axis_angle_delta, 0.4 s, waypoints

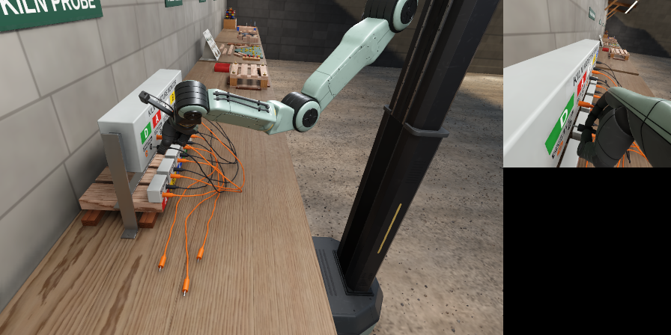R 729 220 216, 46 1 -89, -7 -100 -4, 1, tips 23 41 129, 25 67 131, 8 54 76, -13 52 68. Base. Camera 491 939 622, -3 -85 -53, -100 0 6

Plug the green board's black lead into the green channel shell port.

position: 0.8 0.1 0.1; rotation: 0.62 -0.27 0.74 0.1; gripper: 0.0; thumb: 0.1 0.6 -0.3; index: 0.1 -0.6 -0.4; middle: 0.0 0.0 0.0; ring: 0.0 0.0 0.0
base: 0.0 0.0 0.0
